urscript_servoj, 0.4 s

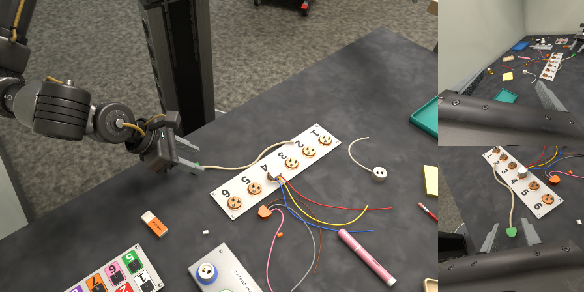R joints 35 41 -39 106 -71 -10 -131, 479 -165 47, 14 67 -73, 98 -20 0, 44. L joints -18 57 44 121 -57 13 -138, 457 438 275, 75 -59 -29, -65 -63 -43, 110. Torso joints 726. Base. Camera 903 -281 625, -58 24 -78, 41 91 -3
servoj([0.6086, 0.7203, -0.6726, 1.8581, -1.2393, -0.1698, -2.2819]) # right
rq_move(152) # right
servoj([-0.3085, 0.9894, 0.7626, 2.1137, -0.9990, 0.2324, -2.4104]) # left
rq_move(0) # left
set_torso([0.726])
set_base([0.000, 0.000, 0.0000])

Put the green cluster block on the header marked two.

servoj([0.5636, 0.7093, -0.6906, 1.8040, -1.1906, -0.1785, -2.3723]) # right
rq_move(180) # right
set_base([0.000, 0.000, 0.0003])
